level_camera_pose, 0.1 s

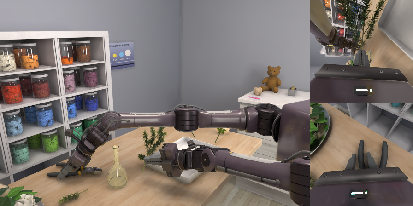R -365 516 833, -70 72 -5, -7 1 100, 32. L -33 447 798, -87 23 43, 26 96 2, 2. Camera 532, 0 28 96, 100 2 0
R409629458430572495493501600032 L492612450413523543526596502002

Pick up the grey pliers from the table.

R409629458430571495493501600028 L492612450413523543526596502000
